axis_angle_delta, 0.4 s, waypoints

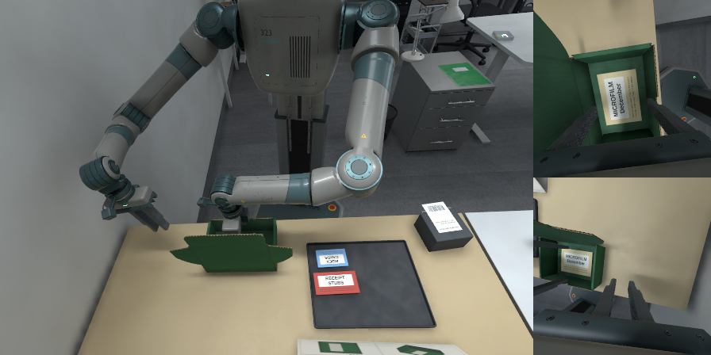R 604 -318 178, -5 20 -98, 24 -95 -21, 28. L 538 -82 82, 0 -1 -100, -97 -26 0, 115. Base. Camera 924 197 883, -62 -25 -74, -28 96 -9

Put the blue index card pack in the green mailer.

right position: 0.0 0.0 0.0
left position: -4.0 9.3 4.5; rotation: 0.01 0.02 1.00 13.0
base: 0.0 0.0 0.0
